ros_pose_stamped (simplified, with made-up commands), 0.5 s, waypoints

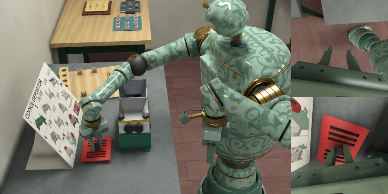R 593 -140 29, -1 1 -100, -97 -26 1, 22. L 312 348 327, -1 1 -100, -52 -85 0, 42. Base. Camera 733 1142 1125, -23 -80 -56, -96 29 -2
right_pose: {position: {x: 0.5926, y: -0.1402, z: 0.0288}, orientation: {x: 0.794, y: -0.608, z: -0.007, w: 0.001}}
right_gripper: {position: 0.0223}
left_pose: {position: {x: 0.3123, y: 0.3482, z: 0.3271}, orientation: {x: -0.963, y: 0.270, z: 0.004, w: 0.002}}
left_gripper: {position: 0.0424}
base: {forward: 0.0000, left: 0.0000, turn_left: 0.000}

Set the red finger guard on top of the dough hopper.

right_pose: {position: {x: 0.5819, y: -0.1461, z: 0.2231}, orientation: {x: 0.794, y: -0.608, z: -0.005, w: 0.000}}
right_gripper: {position: 0.0100}
left_pose: {position: {x: 0.3120, y: 0.3481, z: 0.3273}, orientation: {x: -0.963, y: 0.270, z: 0.003, w: 0.002}}
base: {forward: -0.0001, left: -0.0001, turn_left: 0.000}
